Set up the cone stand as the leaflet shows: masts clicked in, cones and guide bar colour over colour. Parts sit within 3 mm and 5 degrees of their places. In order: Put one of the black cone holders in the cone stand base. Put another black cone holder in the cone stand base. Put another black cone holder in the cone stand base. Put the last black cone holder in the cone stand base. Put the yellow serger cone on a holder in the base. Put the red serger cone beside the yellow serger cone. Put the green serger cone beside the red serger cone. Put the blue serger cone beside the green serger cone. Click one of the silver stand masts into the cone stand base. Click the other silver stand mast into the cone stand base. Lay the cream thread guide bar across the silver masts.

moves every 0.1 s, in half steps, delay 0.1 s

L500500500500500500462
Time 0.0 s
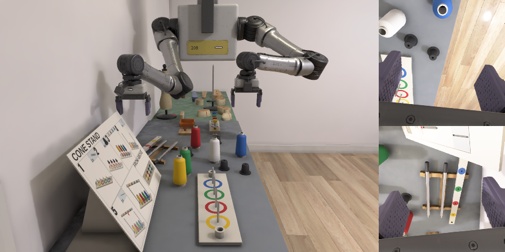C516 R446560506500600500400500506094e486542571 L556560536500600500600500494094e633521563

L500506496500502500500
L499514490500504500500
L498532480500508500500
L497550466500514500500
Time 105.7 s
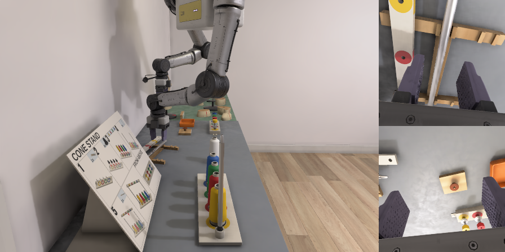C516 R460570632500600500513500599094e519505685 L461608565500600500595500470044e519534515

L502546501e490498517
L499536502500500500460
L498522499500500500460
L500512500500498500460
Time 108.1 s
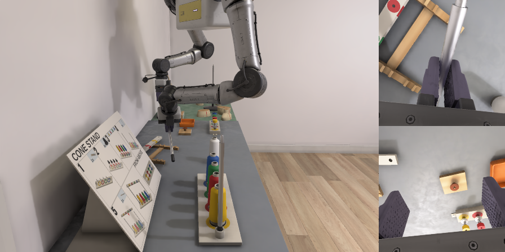C516 R460570632500600500513500599094e519505685 L477585544488584553597500522011e557528490

L556464429536462513500e606442444
L557464427536464513500
L554464428534464516500
L552464427533462520500
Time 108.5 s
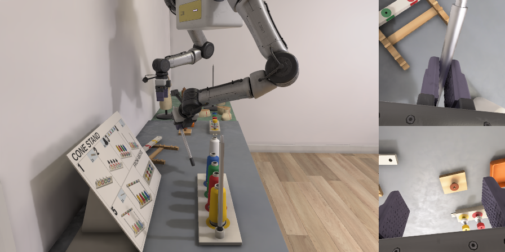C516 R460570632500600500513500599094e519505685 L490577529463564567587500549011e579514478

L552466427530462521500e588440502
L550468427528464520500e590460549
L551468429528464524500e583472577
L551466431527462528500e570482591
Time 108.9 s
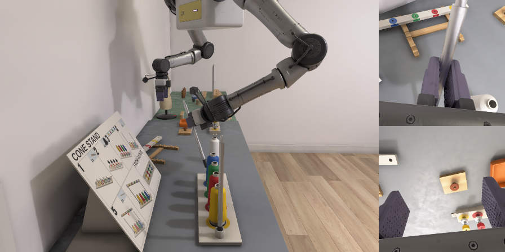C516 R460570632500600500513500599094e519505685 L501570512435541564571500571011e597503485

L550468433524460529500
L547470438521460530500
L544476445519462531500
L539484454517466530500
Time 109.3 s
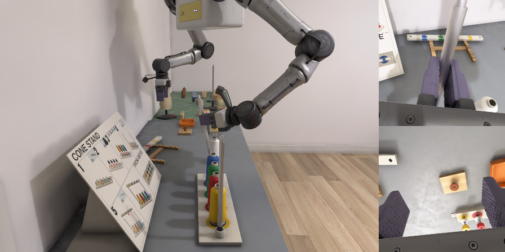C516 R460570632500600500513500599094e519505685 L512563498413515546547500589011e607502505

L530492465513472524500
L521500475507480517500e489520550
L510506487504490511500e484520539
L504508497502496505500e485518526
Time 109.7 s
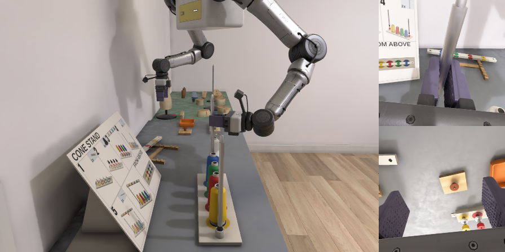C516 R460570632500600500513500599094e519505685 L517562491405501532532500595011e605506516

L500506500
hold
hold
L499500502
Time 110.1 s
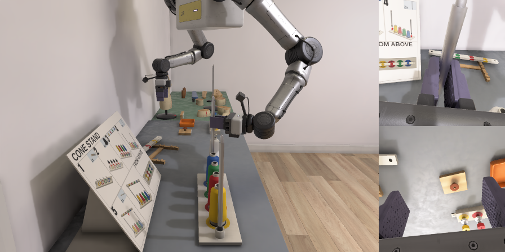C516 R460570632500600500513500599094e519505685 L517563491405500532532500595011e604507517

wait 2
L500502500
L497506501
L497510501502500501500
L498510499
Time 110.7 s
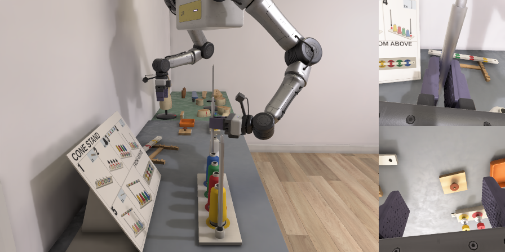C516 R460570632500600500513500599094e519505685 L517565491405500532532500595011e603508517

L500510500
L500510500
L500510500
L499512502
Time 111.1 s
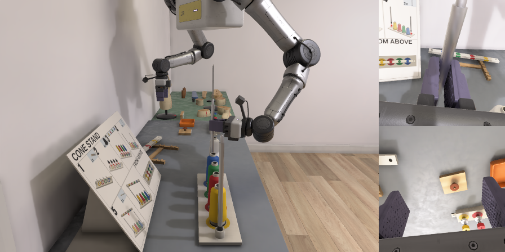C516 R460570632500600500513500599094e519505685 L517567491405500532532500595011e602509517

L499512502
L500510500
L500506500
hold
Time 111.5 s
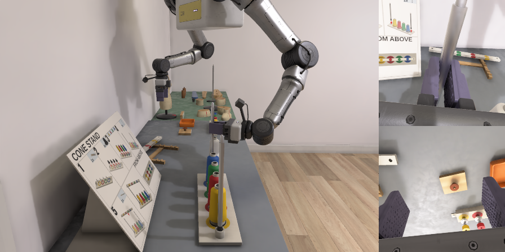C516 R460570632500600500513500599094e519505685 L516569491405499532532500595011e600510517

hold
L502506501
L502510501
L499514502
L498514504
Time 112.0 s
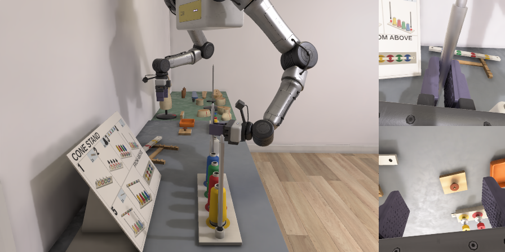C516 R460570632500600500513500599094e519505685 L517570491405499532532500595011e599511517

L500518504501500498500
L499518506
L499520506
hold
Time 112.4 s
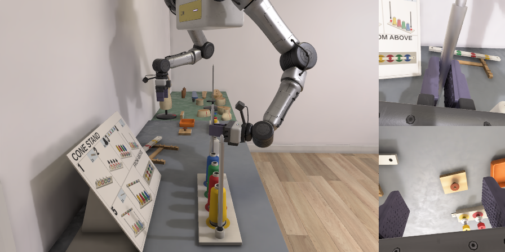C516 R460571632500600500513500599094e519505685 L517570491405498532532500595011e599512517

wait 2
L499516506
L500514504
L500508504
L500504504
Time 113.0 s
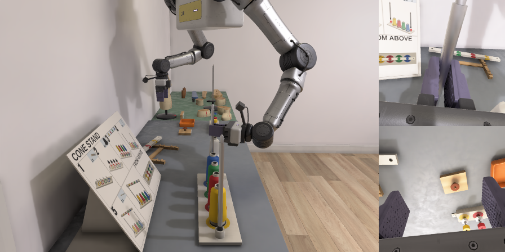C516 R460571632500600500513500599094e519505685 L517571491405498532532500595011e599512517

L501500503
L501498503
hold
hold
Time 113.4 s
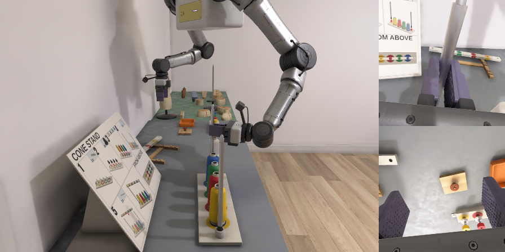C516 R460570632500600500513500599094e519505685 L517571491405498531531500595011e599512517

hold
L500500500500500500500
hold
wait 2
L500500500500500500521
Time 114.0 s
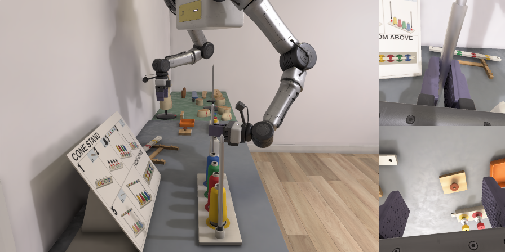C516 R460570632500600500513500599094e519505685 L517571491405498531531500595011e599512517

hold
hold
hold
hold
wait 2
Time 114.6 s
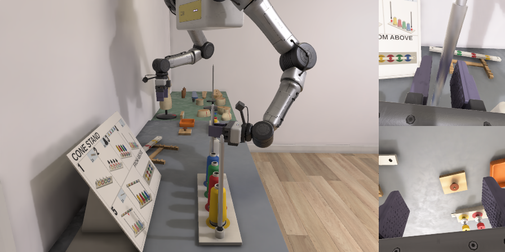C516 R460570632500600500513500599094e519505685 L517571491405498531531500595032e599512517

hold
L504500500
L512498499501500498500
L523498493499502497500
L536494486
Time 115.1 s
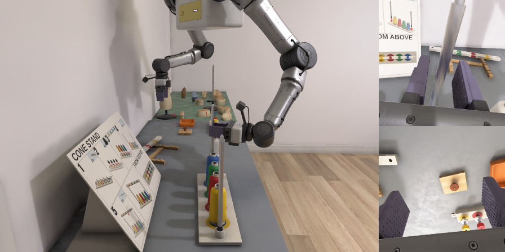C516 R460570632500600500513500599094e519505685 L518570491405499532532499595032e600510517

L539486479500504500522
L532472475502510501500
L516452472500516500500
L491432472499522502500
